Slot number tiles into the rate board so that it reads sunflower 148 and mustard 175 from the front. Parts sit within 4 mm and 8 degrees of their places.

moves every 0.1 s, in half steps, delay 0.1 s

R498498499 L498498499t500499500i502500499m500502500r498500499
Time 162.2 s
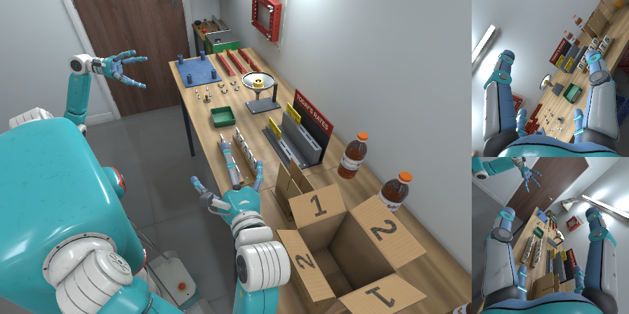C546 R493609345472506596596498529126t500427623i572500623m500572623r428500623e493670265 L407620477599508489488513402126t500573623i573500623m500427623r427500623e326677457

Li512500494m500504501r488500494
Lt500481505i513500493m500514504r487500493
Lt500478506i513500492m500514504r487500492
Lt500478505i512500492m500514503r488500492
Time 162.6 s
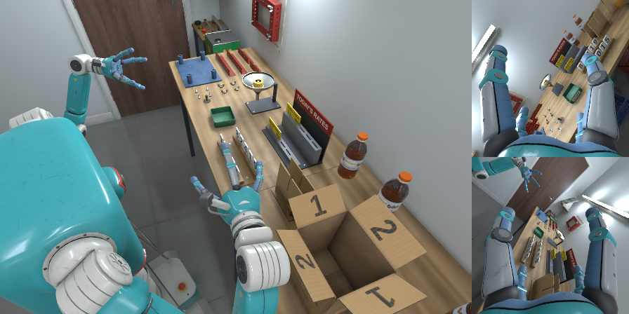C546 R493609345471506596596498529126t500427623i572500623m500572623r428500623e493670265 L407620477599508489488513402113t500562626i583500618m500435625r417500618e326677457

Lt500477502i511500491m500514502r489500491
Lt500477500i510500492m500515501r490500492
Lt500477498m500514500
Lt500478496m500514500
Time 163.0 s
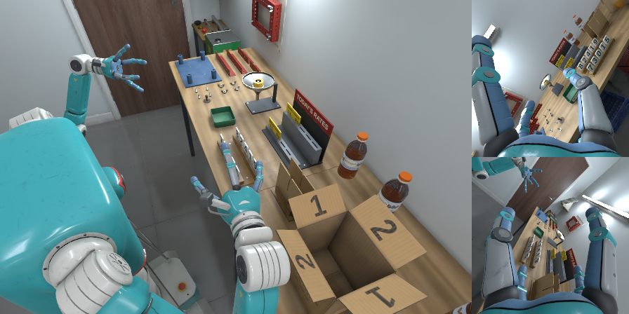C546 R493609345472506596596498529126t500427623i572500623m500572623r428500623e493670265 L407620477599508489488513402066t500533629i597500608m500453628r403500608e326677457

Lt500481494m500514499
Li501500498m500514498r499500498
Lm500514497
Li500500499m500514497r500500499
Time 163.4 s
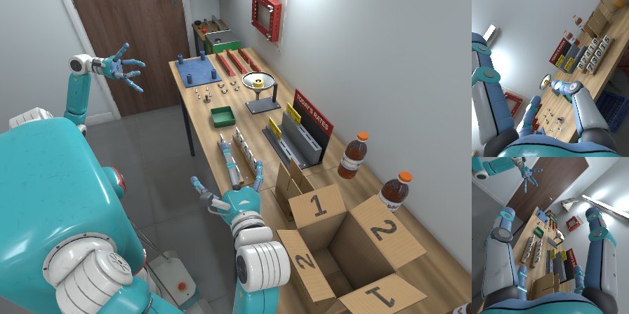C546 R493609345472506596596498529126t500427623i572500623m500572623r428500623e493670265 L407620477599508489488513402031t500512624i598500607m500467627r402500607e326677457

Lm500510497
Li502500498r498500498
L500496500
L498494499
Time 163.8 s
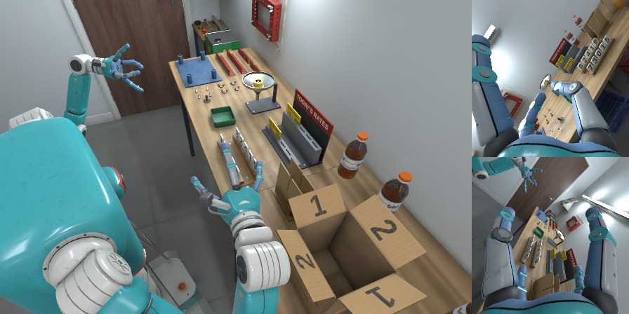C546 R493609345471506596596498529126t500427623i572500623m500572623r428500623e493670265 L407620477599508489488513402016t500510623i596500608m500481623r404500608e326677457

hold
hold
hold
R500494500 L498494499
R498484499e500488500 L498486499e493486499
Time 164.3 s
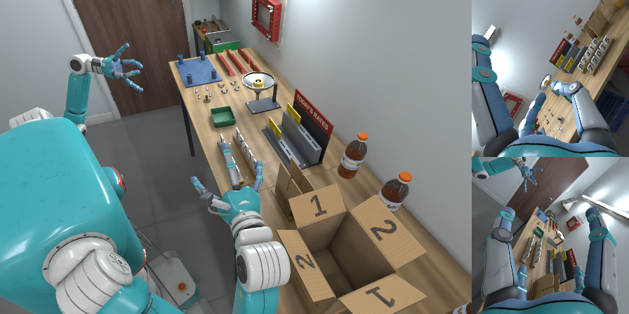C546 R493609345472506596596498529126t500427623i572500623m500572623r428500623e493670265 L407620477599508489488513402016t500510623i596500608m500481623r404500608e326677458

R498472499e497476500 L498472499e488470498
R498462499e496466499 L498462499e487460497
R498454499e500458500 L498454499e490454499
R500446500e504452501 L500446500e490448505
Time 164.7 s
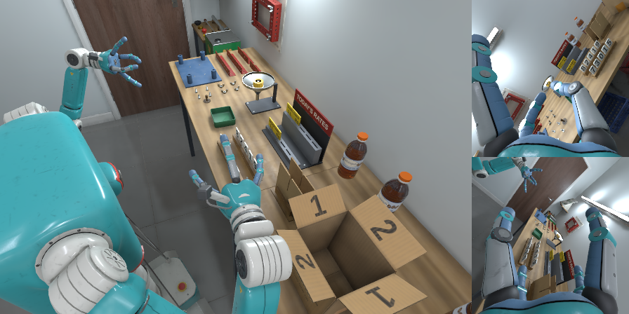C546 R493602345471506596596498529126t500427623i572500623m500572623r428500623e493664265 L407613477599508488488513402016t500510623i596500608m500481623r404500608e324671458

R500448500e504452501 L500448500e493448505
R498454499e500458500 L500454500e494456500
R498460499e496464499 L498460499e495460496
R498458499e497460500 L498458499e494458498
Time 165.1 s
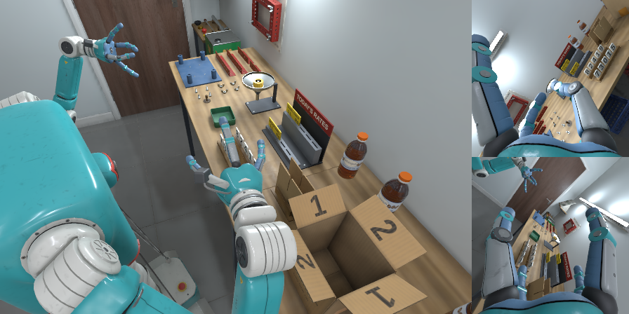C546 R493592345471506596596498529126t500427623i572500623m500572623r428500623e494654265 L407602477599508488487513402016t500510623i596500608m500481623r404500608e323659459

R500458500e497460500 L500458500e494458498
R500458500e497460500 L499458502e496458499
R498458499e498460499 L497458500e497460497
R498458499e498460499 L498456499e496458499
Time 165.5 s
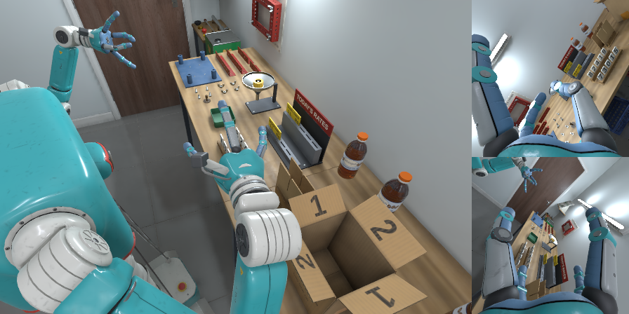C546 R493583345471506596596498529126t500427623i572500623m500572623r428500623e494645265 L407594477599508488487513402016t500510623i596500608m500481623r404500608e322650459

R498458499e497462500 L498458499e496458499
R500458500e499460502 L498458499e496458499
R500458500e498460499 L500458500e496458499
R498458499e498460499 L500458500e496458499
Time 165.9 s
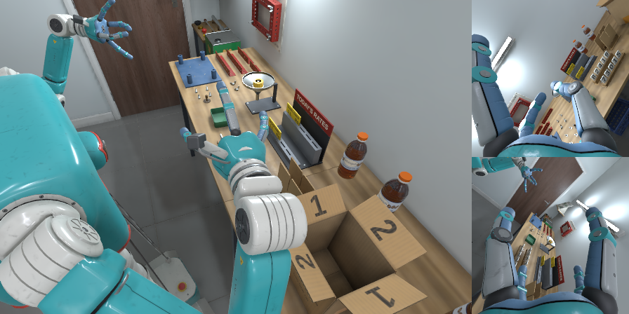C546 R493574345471506596596498529126t500427623i572500623m500572623r428500623e493636265 L407585477599508488488513402016t500510623i596500608m500481623r404500608e321640458

R498458499e498460499 L498458499e496458499
R498460499e497464500 L498462499e495460496
R500470500e490472499 L500472497e494466492
R500482500e491484498 L501482498e494478492
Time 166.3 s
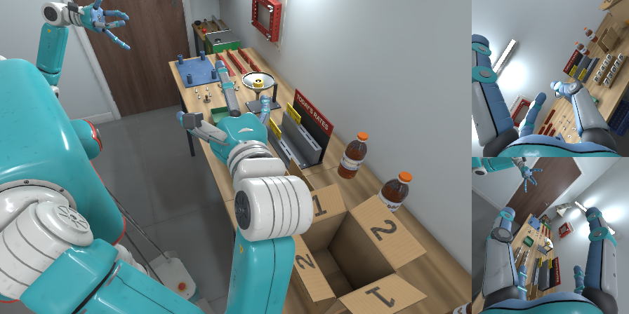C546 R493565345471506596596498529126t500427623i572500623m500572623r428500623e493627265 L407576477599508488488513402016t500510623i596500608m500481623r404500608e320631458

R498494499
hold
hold
hold
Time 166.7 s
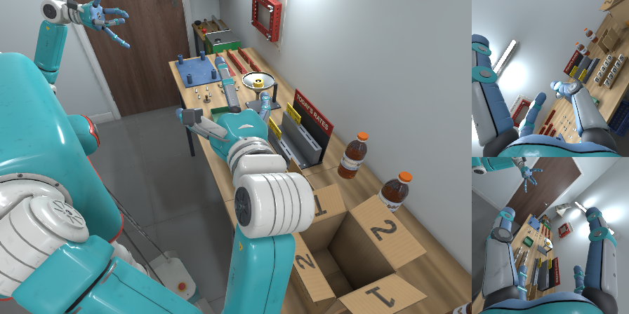C546 R493565345471506596596498529126t500427623i572500623m500572623r428500623e492625265 L408575477599508488487513402016t500510623i596500608m500481623r404500608e319628457

hold
B500500498
B501500490
B503500477
B504500464
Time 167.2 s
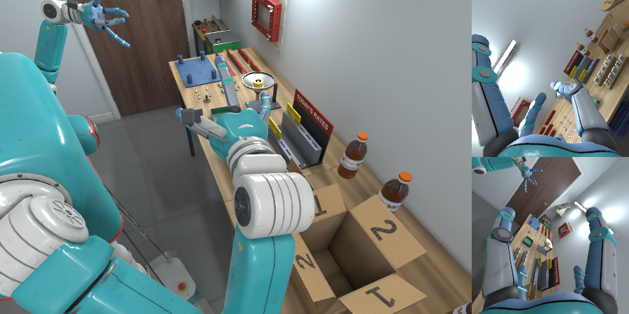C546 R493564344472506596596498528126t500427623i572500623m500572623r428500623e492625264 L409575477599508488487513402016t500510623i596500608m500481623r404500608e320628458

B505499453
R501498498 L503498500 B506498445
B508497437
B509496431
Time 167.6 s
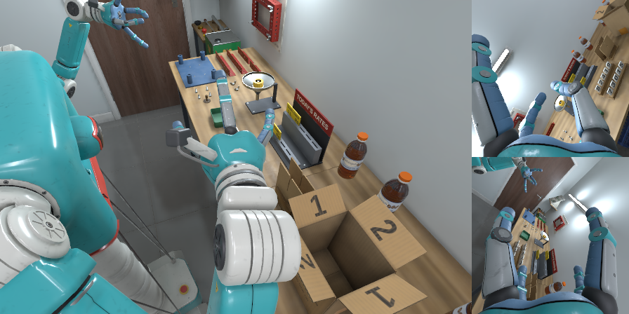C546 R494564332485506599599498515126t500427623i572500623m500572623r428500623e482625253 L427575475597508475474513404016t500510623i596500608m500481623r404500608e337628467

R500498500 B509495428
R498498499 L501498498 B509493429
B509491431
B509489435
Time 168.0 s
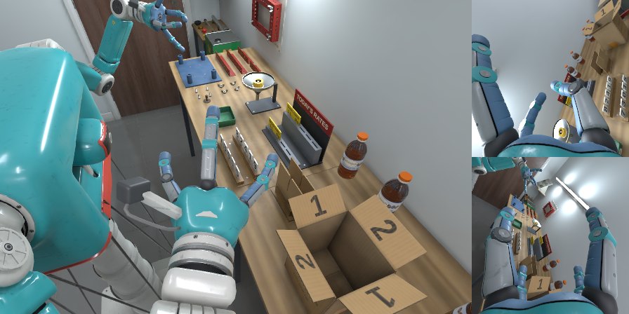C546 R491564311508506599600498492126t500427623i572500623m500572623r428500623e461625237 L459575465588508453453513413016t500510623i596500608m500481623r404500608e370628479

B508488440
B508486444
B507484451
B506483459
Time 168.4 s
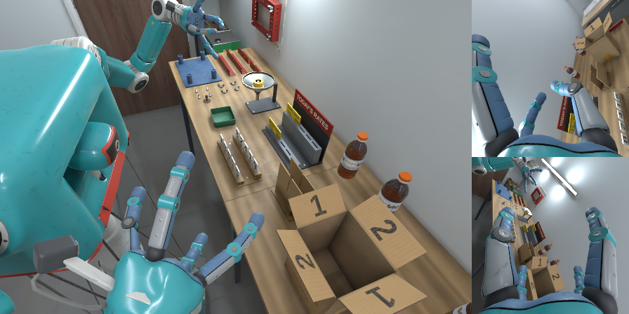C546 R485564293528506596596498472126t500427623i572500623m500572623r428500623e441625227 L486575451577508436436513424016t500510623i596500608m500481623r404500608e401628483

L497496500 B505482468
R499496502 L496496502 B505481476
B505480485
L497498500
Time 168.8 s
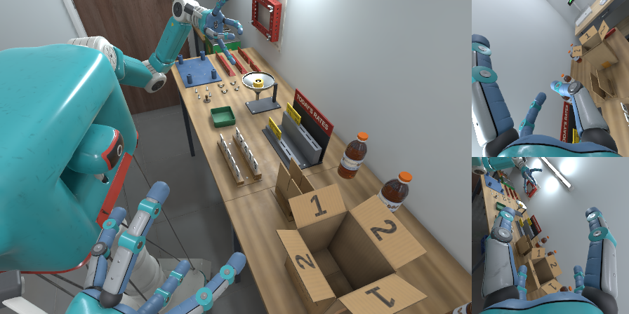C546 R481565286538506592593498462126t500427623i572500623m500572623r428500623e430625224 L497575442570508429429513431016t500510623i596500608m500481623r404500608e416628482

hold
hold
R499498502
hold
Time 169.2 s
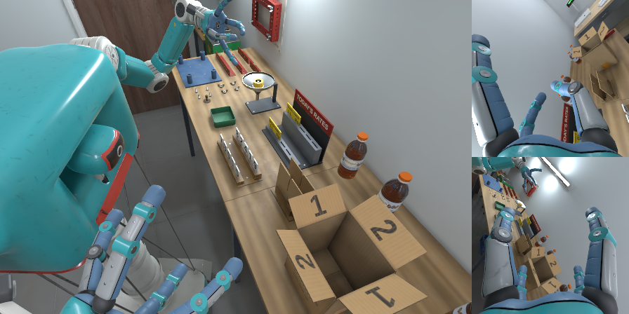C546 R481564285539506592592498462126t500427623i572500623m500572623r428500623e429625224 L498575442569508428428513432016t500510623i596500608m500481623r404500608e417628482

hold
hold
hold
L498498499 B500500500
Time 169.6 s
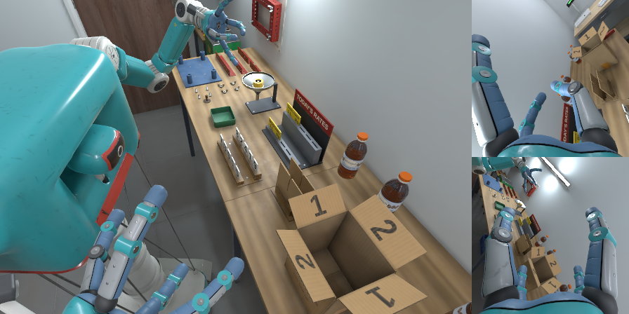C546 R481565285539506592592498461126t500427623i572500623m500572623r428500623e429625224 L498575441569508428428513432016t500510623i596500608m500481623r404500608e418628482

L502502494502500501500
L502508486505502504500
R500498503 L508518478506502508500
L517530470508504512500e511498499
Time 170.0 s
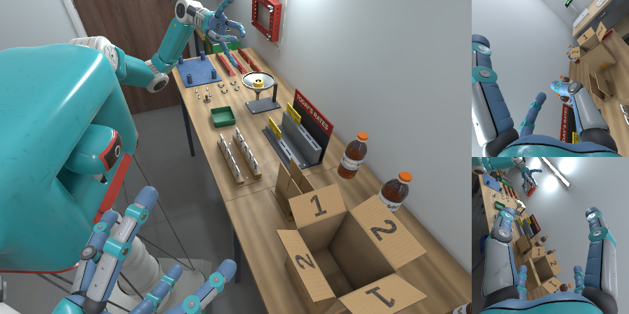C546 R479564285539506592592498461126t500427623i572500623m500572623r428500623e428625224 L498576440569509428427513433016t500510623i596500608m500481623r404500608e418628483

R502498501500498500500 L517538462511506515500e518498497
L515546452517506517500e521494500
L515556445520506520500e524490502
L516562440522506521500e528488501
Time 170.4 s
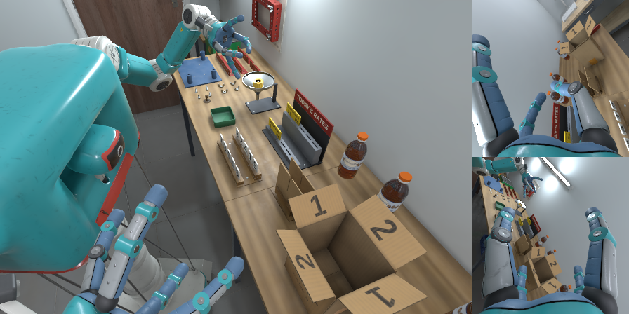C546 R481565285538506592592498462126t500427623i572500623m500572623r428500623e429625224 L503586431564524427423511437016t500510623i596500608m500481623r404500608e422627482

L513570438524508521500e530488499
R498498499500502500500 L508576438529508522500e531486500
R497498497 L502582442532506522500
L498586446533504520500
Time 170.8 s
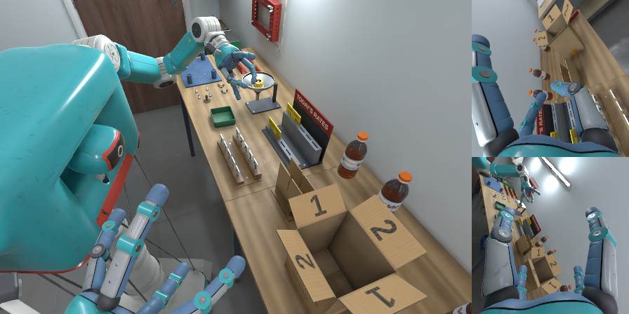C546 R481565285538506592592499462126t500427623i572500623m500572623r428500623e429625224 L505602418555547430419510443016t500510623i596500608m500481623r404500608e428624482

L493588452534504518500e531480500
L487588463537502518500e530478502
R497496500 L482588472540502515500e528478501
L478584479538502511500e527480499
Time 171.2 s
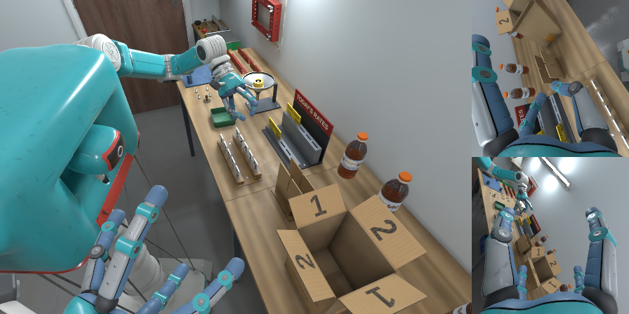C546 R481565285539506592592498461126t500427623i572500623m500572623r428500623e429625224 L504620409546568442416512447016t500510623i596500608m500481623r404500608e435620482

R497498500 L475580489536500510500e524480499
L474576499538500508500e524480499
L474568506537500505500e521480500
L474560512534500503500e520482498
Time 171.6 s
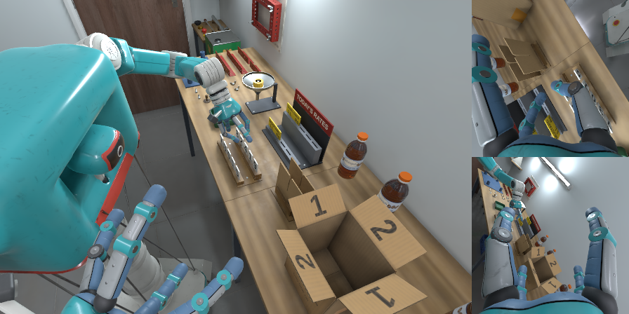C546 R481564285539506592592498461126t500427623i572500623m500572623r428500623e429625224 L499639406539585465414520452016t500510623i596500608m500481623r404500608e441615482

L473554516530500502500e515480504
L475548521527500499500e512480505
L479538522525500498500e513484500
L482530521523500498500e511488499
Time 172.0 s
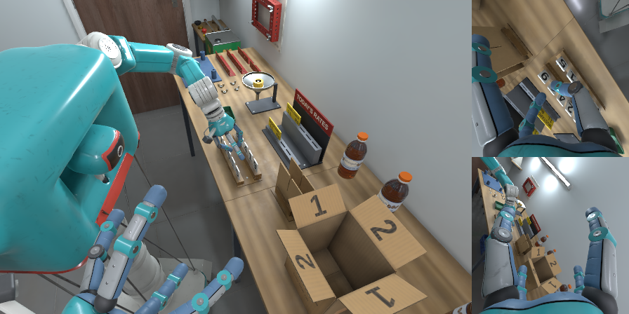C546 R481565285539506592592498461126t500427623i572500623m500572623r428500623e429625224 L493654410538592489414531459016t500510623i596500608m500481623r404500608e444611482

L483526520520500498500e509488502
L484520518515500497500e507488501
L487514515511500499500e504492501
L491508511508500499500e503496500
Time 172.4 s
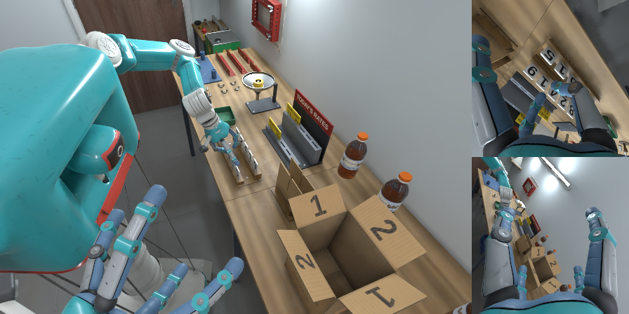C546 R481565285539506592592498461126t500427623i572500623m500572623r428500623e429625224 L490661415540592503415539464016t500510623i596500608m500481623r404500608e446608482

L495504506e503496500
L497500503503500500500
hold
hold
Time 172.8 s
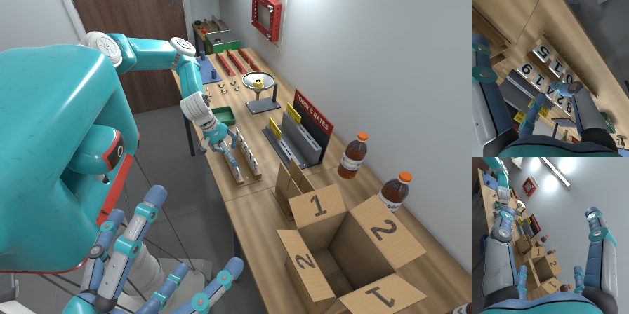C546 R481565285539506592592498461126t500427623i572500623m500572623r428500623e429625224 L489662417540591507415540466016t500510623i596500608m500481623r404500608e447607483

L504514501498500499500
L507532504
L509534505
L509526502
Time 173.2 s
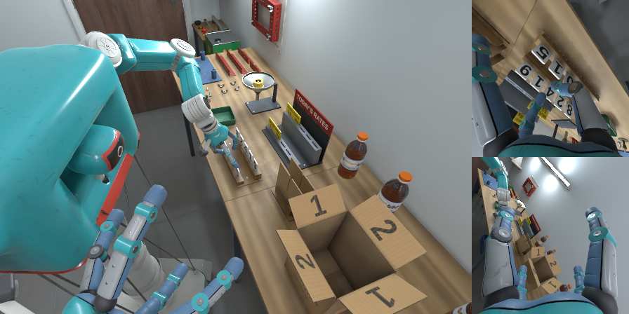C546 R481565285539506592592498461126t500427623i572500623m500572623r428500623e429625224 L490666417541591507415541466016t500510623i596500608m500481623r404500608e446609482

L504520501
L503514503
L502508501
hold
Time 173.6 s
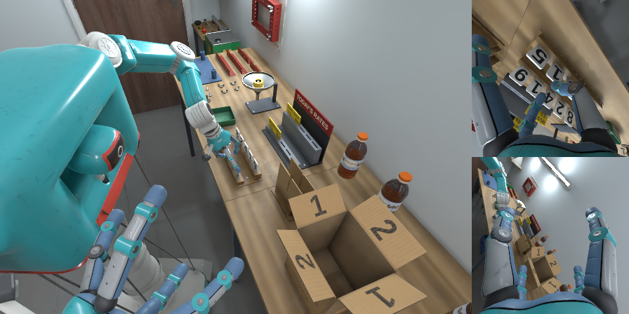C546 R481565285539506592592498461126t500427623i572500623m500572623r428500623e429625224 L492671418541591507415541466016t500510623i596500608m500481623r404500608e446611482

L500498500
hold
hold
hold
L502520501
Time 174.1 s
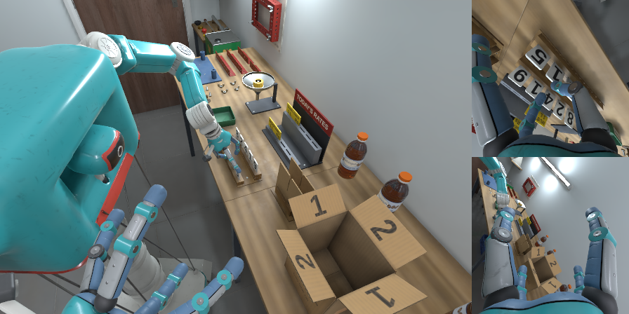C546 R481565285539506592592498461126t500427623i572500623m500572623r428500623e429625224 L492672418541591507415541466016t500510623i596500608m500481623r404500608e446611482

L504542501
L502546501
L500536500
L500518500
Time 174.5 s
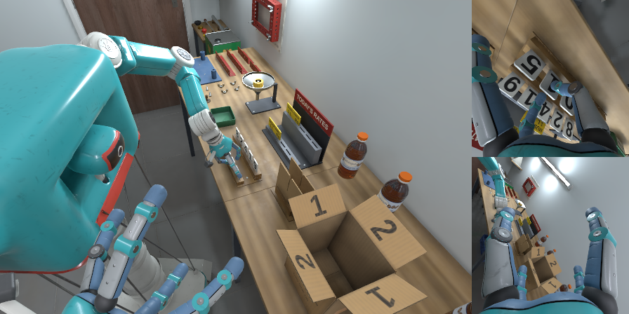C546 R481565285539506592592498461126t500427623i572500623m500572623r428500623e429625224 L493680418541591507415541466016t500510623i596500608m500481623r404500608e445615480

hold
hold
hold
Lt500490496m500506500
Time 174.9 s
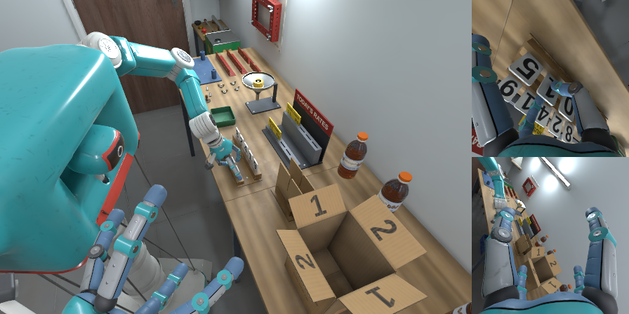C546 R481565285539506592592498461126t500427623i572500623m500572623r428500623e429625224 L493682418541591507415541466016t500510623i596500608m500481623r404500608e444616480

hold
Lt500493497m500506500
Lm500507499
Lt500498499
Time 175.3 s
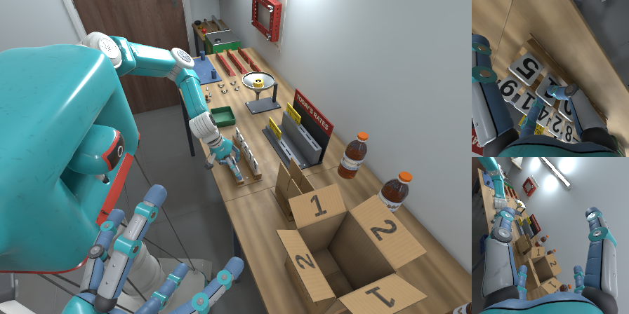C546 R481565285539506592592498461126t500427623i572500623m500572623r428500623e429625224 L493682418541591507415541466002t500502620i596500608m500486624r404500608e444616480

Lm500506499
Lm500507499
Lt500497500
Lm500507498
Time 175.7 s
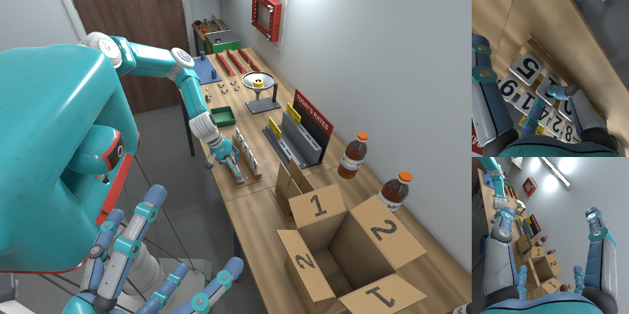C546 R481565285539506592592498461126t500427623i572500623m500572623r428500623e429625224 L493682418541591507415541466000t500502620i596500608m500488625r404500608e444616480

hold
hold
hold
L500466500
